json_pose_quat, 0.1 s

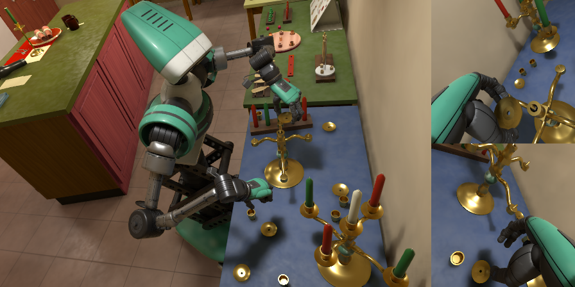R 347 -317 160, 1 0 -100, 65 76 0, 41, tips 15 19 124, 24 75 125, 6 74 125, -10 40 66, -21 40 59. L 438 -43 288, 0 0 -100, -83 55 0, 51, tips 15 -10 124, 24 -76 126, 6 -76 125, -10 -42 57, -22 -42 52. Base. Camera 503 -861 1022, -29 65 -70, 96 20 -22
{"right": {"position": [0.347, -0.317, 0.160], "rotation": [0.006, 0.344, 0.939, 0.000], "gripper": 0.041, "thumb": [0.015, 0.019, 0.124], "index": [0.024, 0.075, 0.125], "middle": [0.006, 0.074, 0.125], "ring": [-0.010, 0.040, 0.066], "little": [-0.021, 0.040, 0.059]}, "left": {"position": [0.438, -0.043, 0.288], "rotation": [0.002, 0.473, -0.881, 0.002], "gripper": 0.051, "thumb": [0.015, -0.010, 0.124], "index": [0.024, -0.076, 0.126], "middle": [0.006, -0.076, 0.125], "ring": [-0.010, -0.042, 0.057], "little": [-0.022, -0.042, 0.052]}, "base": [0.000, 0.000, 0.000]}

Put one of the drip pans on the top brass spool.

{"right": {"position": [0.347, -0.318, 0.160], "ring": [-0.010, 0.041, 0.066]}, "left": {"position": [0.415, -0.072, 0.295], "rotation": [0.000, 0.497, -0.868, 0.000], "gripper": 0.036, "thumb": [0.015, -0.019, 0.124], "index": [0.023, -0.072, 0.125], "middle": [0.006, -0.073, 0.125], "ring": [-0.010, -0.041, 0.058], "little": [-0.021, -0.041, 0.052]}}
